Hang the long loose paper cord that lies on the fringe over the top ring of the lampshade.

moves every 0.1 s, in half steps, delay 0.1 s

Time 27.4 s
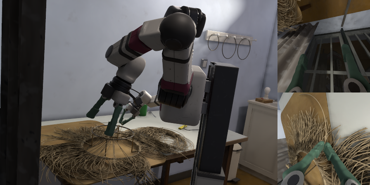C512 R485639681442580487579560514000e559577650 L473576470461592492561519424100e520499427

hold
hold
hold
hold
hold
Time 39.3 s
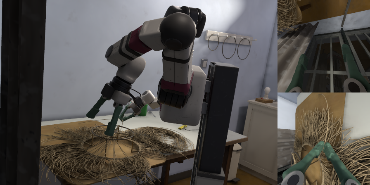C512 R484631676429568479561573531000e565576650 L473576470461592492561519424100e520499428

R495466479506476526500
R495464476506476526500
R495466476506476526500
R496464475504476528500
R497462473504476528500
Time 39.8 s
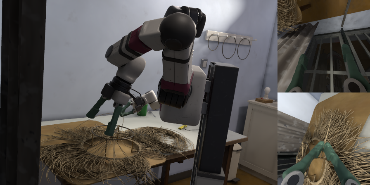C512 R482621670421550465532583546000e567576649 L473576470461592492561519424100e520499427

R496460472506476526500
R495458469506476526500
R495458469506476526500
R497458470506476526500
R497458470506476526500
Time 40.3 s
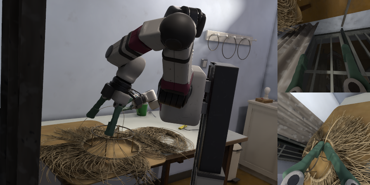C512 R481610662420532449499584554000e567576649 L473576470461592492561519424100e520499427

R497458470506476526500
R497458470506476526500
R497458470506476526500
R497458470506476526500
R500458470504474525500
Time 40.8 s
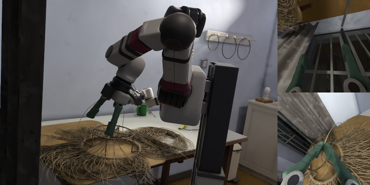C512 R480598654428516433466576555000e563576650 L473576470461592492561519424100e520499427

R500458470504474525500
R498460472506476526500
R500458473506476526500
R503456475506476526500
R503456475507476525500
